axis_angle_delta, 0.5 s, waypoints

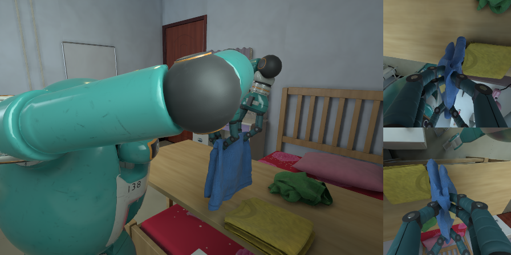R 359 110 1075, -8 29 -95, -84 50 22, 3, tips 0 -13 146, 12 8 147, -12 7 148. L 421 213 1075, -29 -6 -95, 82 -54 -22, 4, tips 0 14 146, 12 -9 147, -12 -6 147. Base. Camera 407 -505 1273, -22 95 -24, 97 22 1

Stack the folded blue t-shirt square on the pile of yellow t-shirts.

right position: 0.7 -0.5 -2.8; rotation: 0.57 0.80 0.20 1.7; gripper: 0.0; thumb: 0.0 1.3 -0.5; index: 0.0 -0.9 -0.3; middle: 0.0 -1.1 -0.5
left position: 0.7 -0.5 -2.8; rotation: 0.55 0.82 -0.15 1.3; gripper: 0.0; thumb: 0.0 -1.3 -0.6; index: 0.0 0.9 -0.4; middle: 0.0 1.1 -0.5
base: 0.0 0.0 0.0
